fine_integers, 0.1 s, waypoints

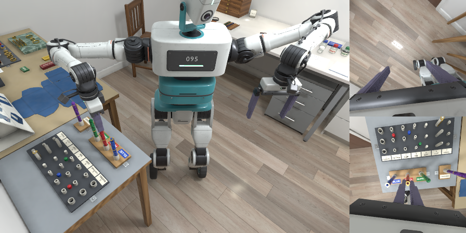R 318 -380 168, 0 0 -100, -86 -50 0, 15. L 327 295 242, 0 0 -100, 0 -100 0, 128. Base. Camera 919 -120 831, -70 6 -71, 4 100 4
31834,-38035,16830,-27199,15640,-14,1485,32744,29475,24164,31414,28,12,12800,0,0,0

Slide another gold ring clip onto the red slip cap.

31808,-38012,16503,-27198,15734,-3,0,32787,29456,24199,31415,28,11,12800,-24,-7,1
